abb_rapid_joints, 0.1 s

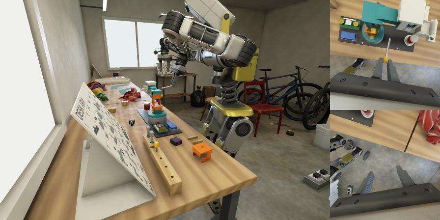R joints 91 86 -69 117 -80 109 -15, 330 -390 267, 0 0 -100, 74 -68 0, 64. L joints 112 -5 -99 114 -90 84 132, 299 -69 201, 35 6 -94, 24 -97 2, 14. Torso joints 438. Base. Camera 405 864 352, -6 -95 -32, -100 6 -1
T_ROB_R: MoveAbsJ [90.8,86.0,-69.4,116.6,-80.2,108.8,-15.2], vmax, fine, tool0;
T_ROB_R: g_MoveTo 63.6;
T_ROB_L: MoveAbsJ [112.4,-5.0,-98.8,114.0,-90.0,84.1,132.2], vmax, fine, tool0;
T_ROB_L: g_MoveTo 13.6;
Set_torso [437.5];
Set_base [0.0,0.0,0.0];

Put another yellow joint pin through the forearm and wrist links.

T_ROB_R: MoveAbsJ [90.9,85.9,-69.3,116.6,-80.0,109.0,-15.1], vmax, fine, tool0;
T_ROB_L: MoveAbsJ [113.7,-13.8,-101.7,104.3,-91.9,86.7,133.8], vmax, fine, tool0;
T_ROB_L: g_MoveTo 0.4;
Set_torso [436.6];
Set_base [0.0,0.1,0.0];
